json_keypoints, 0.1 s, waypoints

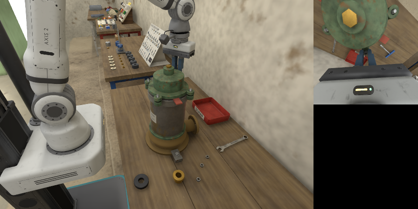R 500 68 298, 0 0 -100, -63 78 1, 12. Base. Camera 260 -515 582, 21 79 -58, 96 -26 -2
{"arm": {"points": [500.5, 67.8, 417.8, 510.3, 56.0, 297.7, 490.2, 80.8, 297.9]}, "base": [0.0, 0.0, 0.000]}

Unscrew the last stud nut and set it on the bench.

{"arm": {"points": [500.8, 68.4, 417.6, 510.1, 65.7, 297.6, 491.3, 72.4, 297.6]}}
